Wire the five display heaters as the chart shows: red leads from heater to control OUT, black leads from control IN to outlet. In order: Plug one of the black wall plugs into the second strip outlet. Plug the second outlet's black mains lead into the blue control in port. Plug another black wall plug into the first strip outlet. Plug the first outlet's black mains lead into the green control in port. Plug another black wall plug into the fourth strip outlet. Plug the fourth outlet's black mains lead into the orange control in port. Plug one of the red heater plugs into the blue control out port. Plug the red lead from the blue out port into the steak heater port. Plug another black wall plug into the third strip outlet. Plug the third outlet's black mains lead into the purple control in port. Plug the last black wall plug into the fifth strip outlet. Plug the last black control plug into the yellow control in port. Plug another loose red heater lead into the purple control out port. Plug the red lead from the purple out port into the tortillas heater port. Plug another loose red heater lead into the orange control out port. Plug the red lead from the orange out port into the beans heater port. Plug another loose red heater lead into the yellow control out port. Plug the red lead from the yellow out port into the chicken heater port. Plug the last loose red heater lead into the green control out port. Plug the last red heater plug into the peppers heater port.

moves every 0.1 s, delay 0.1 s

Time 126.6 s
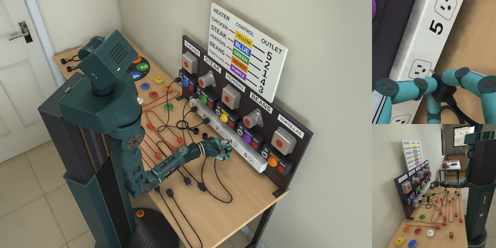C548 R552813486579554530450584479014t500495647i517510650m481511651e449793421

R502498501500497498500i472490483m531488481
R503497502500493497500i472490482m531488480
R504497503501491497500i471490482m531488480
R503500503501492498500t500503498i471490482m531488480
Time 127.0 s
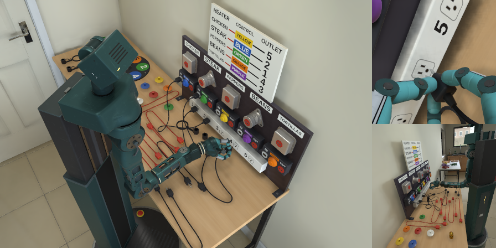C548 R553812487578552534453585477014t500495647i517510650m481511651e449793421

R504501503500495499500i471490482m531488480
R506500504t500503499i471491482m531488480
R506500505i471491482m531488480
R506501505i471491482m531488480
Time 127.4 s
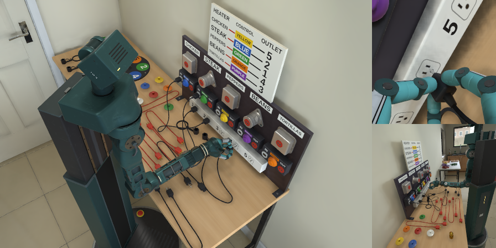C548 R555812489576550540457586474015t500495647i517510650m481511651e451793422

R508500506i471491482m531488480
R509500506t500502499i471491482m532488480
R507500505i472492483m531489480
Ri472492483m531489480
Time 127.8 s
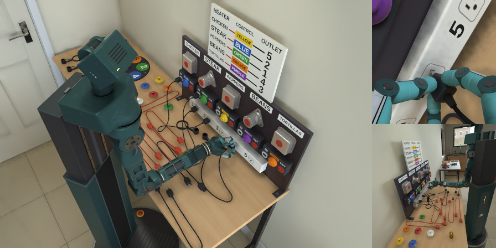C548 R557812490576551540457586474014t500495647i517510650m481511651e453792424

Ri472492484m531489481
Rt500501500i472492484m530490481
Ri478494488m523490487
R502500502i492498497m509497497
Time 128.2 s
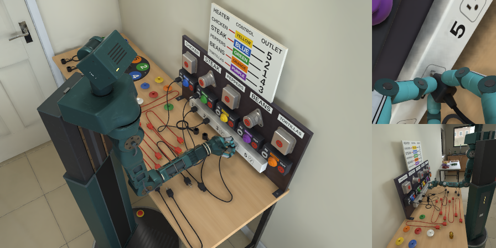C548 R558812491576551540457586473015t500495647i517510650m481511651e453792424

R500500501t500499500i500500501m500500501
R500500501i501500500m499500500
Rt500498500i501500499m499501499
R500500500t500497500i501501499m499501499
Rt500492502i504502500m496502500
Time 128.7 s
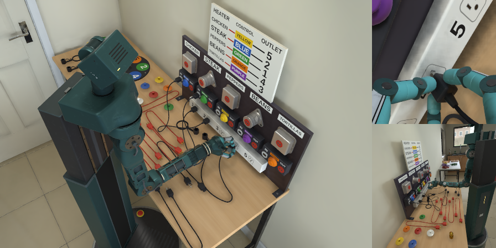C548 R558812491576551540457586474019t500494647i520511650m479512651e453792424

Rt500486504i506503502m495503501
Rt500486504m496502501
Rt500489503i502501502m499501501
R499500500i499500501m501499501
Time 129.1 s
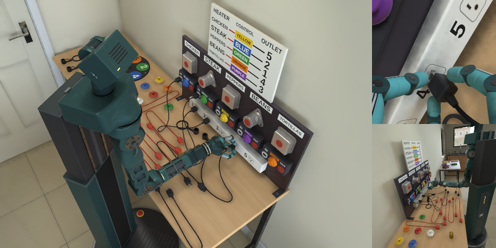C548 R558812491576550540457586474037t500479651i525515652m474515652e453792424

R496500498501497500500t500497501i498499500m503498500
R494502495500495501500i498499500
R494503494499495502500t500499500
R496502497500497501500t500499500
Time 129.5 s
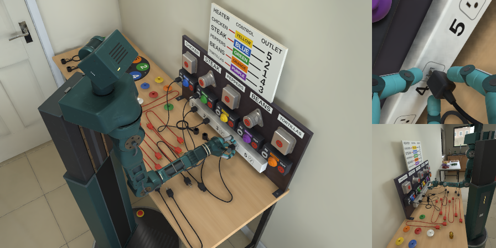C548 R556813490575551543457586472037t500475652i524514652m477514652e451793422

R498501499
hold
hold
R500499499t500499500i501500500m499501500
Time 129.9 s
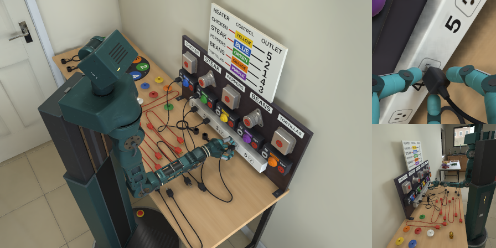C548 R555813489573551545457586471036t500474652i523513652m477513652e450793422

R498499498t500498500i501501500
R496497497
R494491496
R492484494
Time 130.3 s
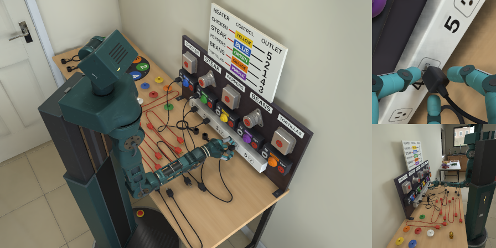C548 R554812488573551545457586471039t500472652i524514653m476514652e449793421

R489481492
R488481491500499500500
R492487494
R497495498500500500500
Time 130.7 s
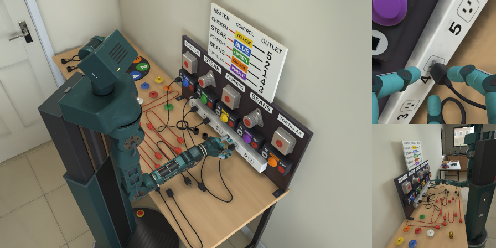C548 R550805485573551545457586471039t500472652i524514653m476514652e445793418

R500500500
hold
R499500500499500500500
R495496497492500498500
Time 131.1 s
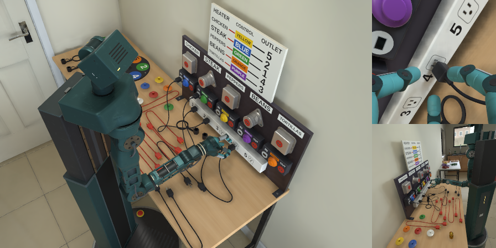C548 R549804485573551546457586471039t500472652i524514653m476514652e444793418

R491492492483499495500
R488489489476497492500
R487488488471496491500
R490489489469494491500
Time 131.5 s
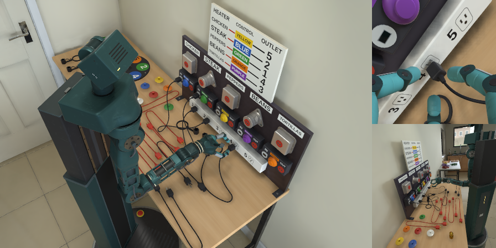C548 R545801481576556533466578447039t500472652i524514653m476514652e441792415

R493491491470493492500
R496492493471490492500
R497492494471488492500
R498492496472486492500
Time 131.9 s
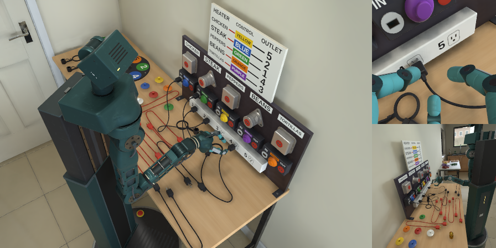C548 R543798477580557518480554418039t500472652i524514653m476514652e441792415

R499493497473484492500
R499494498475481491500
R500495500476480491500
R501496502478479490500
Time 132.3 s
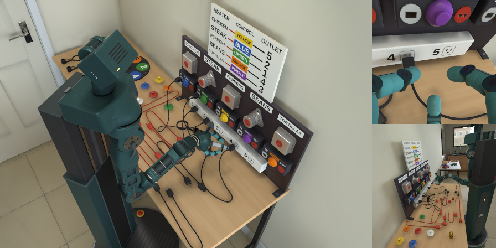C548 R542794475583553516507519402039t500472652i524514653m476514652e443793417

R502498504479477490500
R505501507480476490500
R509505509480476490500
R512512512482474492500
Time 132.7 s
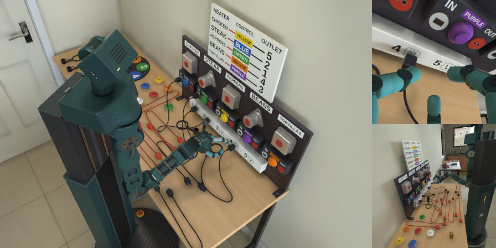C548 R543794477584547528539485409039t500472652i524514653m476514652e448793420

R514519513483473494500
R515522512486477496500
R513521510490482498500
R507513506495490500500
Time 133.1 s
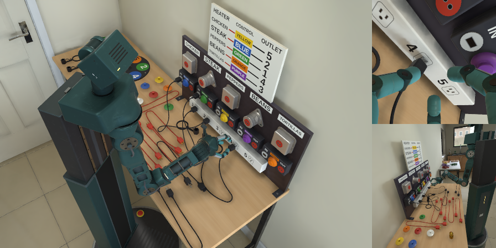C548 R549802484574548548567459438039t500472652i524514653m476514652e462791425

hold
hold
R499500499499500500500
hold
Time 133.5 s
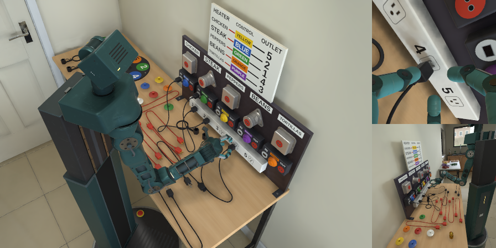C548 R550804485571549551570457443039t500472652i524514653m476514652e463791425

R501500500500500500500
R501501501t500502500i499499500m501499500
R501510501502500498500t500503499i496498498m503498499
R502520502504500495500t500501500i499499500m501500500
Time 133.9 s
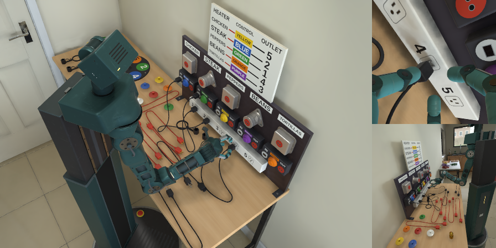C548 R550804485571549551571457444039t500472652i524514653m476514652e463791425

R503525501505500494500t500502499i497498499m502499499
R503524501504500494500t500500501i500500501m500500501
R503516501502500496500t500501500i499499500m501499500
R502506501501500498500t500504499i495497498m505497498
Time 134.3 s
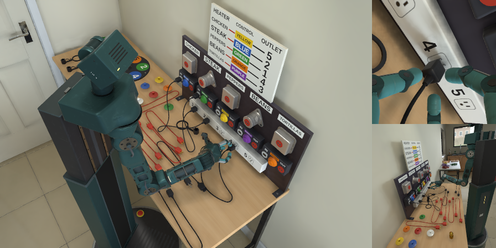C548 R551813486574541553567455441034t500474652i522512652m478513652e459792424

Rt500501500i499500500m501500500
Rt500503499i496498499m503498499
Rt500499501i501501501m499501501
Rt500503499i496498499m503498499
Rt500502501i499499501m501499501
Rt500508501i494497501m506497501
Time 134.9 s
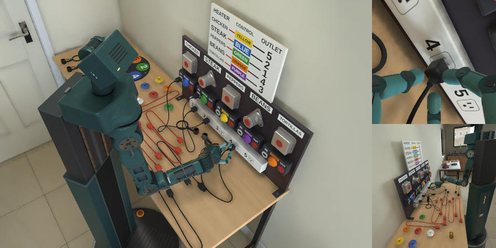C548 R552815486575539554566454441028t500477652i518511651m481511651e458792423

Rt500508501i498499501m506496501
Rt500505500i496498500m503498500
Ri498499499
Rt500504498i494496498m505497498
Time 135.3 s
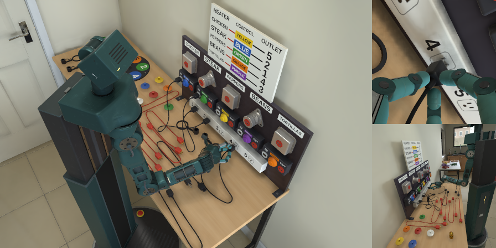C548 R552815486575539554566454441015t500485653i515508652m486508652e458792423

Rt500501500i501500500m500500501
Rt500503499i497498499m503498499
Rt500505498i494497497m507496496
Rt500507496i491495495m510494494
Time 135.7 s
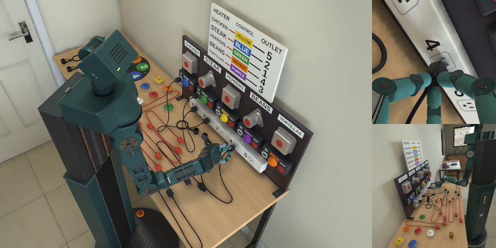C548 R552815486575539554566454441010t500487652i511506651m488507652e458792423

R501500501m508495495
R505500504t500504498i498499499m504497498
R511500508t500503499i499499500
R515499511t500504499i497498499m506497497
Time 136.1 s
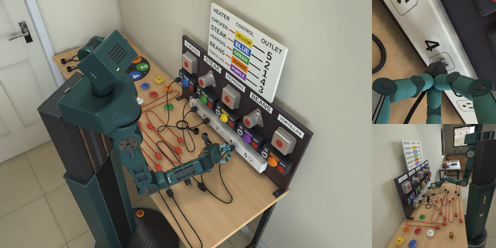C548 R552814486575539554567454441004t500490650i507504649m490506650e459792424

R516500511i496497498m507496497
R515502510t500505498i495497497
R515503510
R513502509
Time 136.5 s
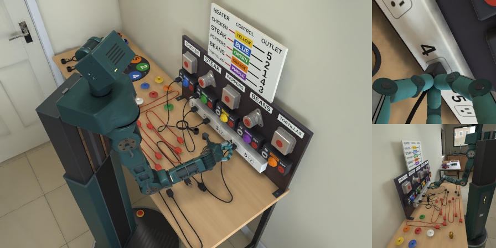C548 R554814488574540554567454441004t500490650i508504649m490506650e462791425

hold
R512502508
R512501508
R510502506
R508502505
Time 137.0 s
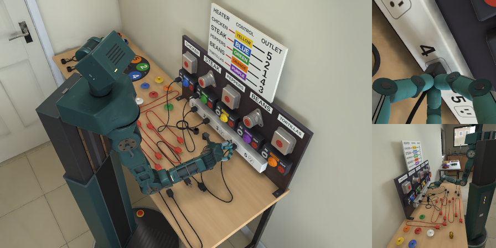C548 R554814488574540554567454441004t500490650i508504649m490506650e462791425

R508503505
hold
hold
R503500502t500503499i496498498m506496497
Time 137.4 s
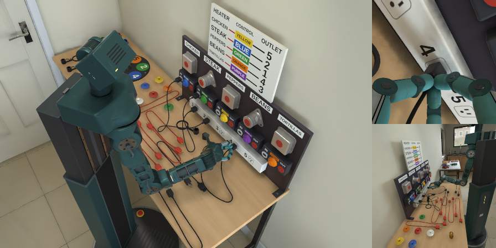C548 R554814488575539554567454441004t500490650i508504649m490506650e462791425

R498497498t500495501i504502501m499501500
R494491496t500486502i514508503m490506501
R490484493t500483502i518510504m486508502
R487480490
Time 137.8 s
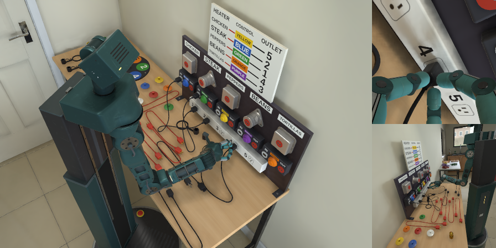C548 R553811487575539554567454441019t500481652i515508651m485509651e460792424

R487480490
R492488495500500501500t500498500
R498496499
hold
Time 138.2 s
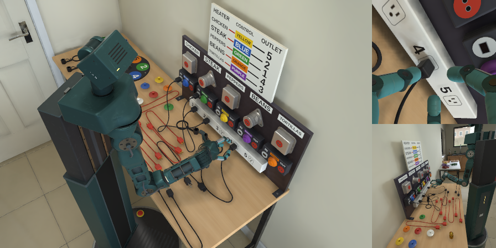C548 R548805484574540554567455441039t500472652i524514653m476514652e457792423

hold
R490492497507502504500
R481486495514505510500
R478490495518508516500
